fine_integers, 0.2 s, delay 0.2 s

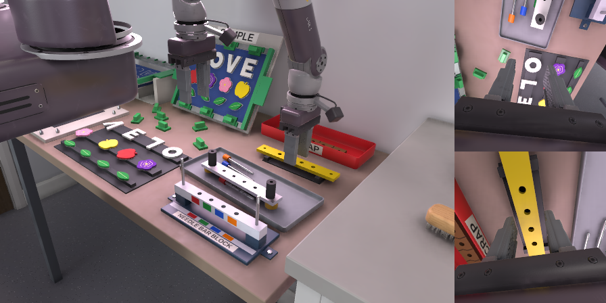R 526 -217 817, -1 0 -100, -100 0 1, 43. L 382 -30 960, 1 -1 -100, -100 -1 -1, 44. Base. Camera -152 -597 1239, 66 58 -48, 66 -75 1
52610,-21674,81732,22157,-22176,-81,4322,38198,-2954,96030,-22303,22114,-151,4355,0,0,0

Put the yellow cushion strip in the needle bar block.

52819,-21562,80114,22168,-22189,-39,4322,38251,-2964,96011,-22308,22118,-131,4355,-5,12,1
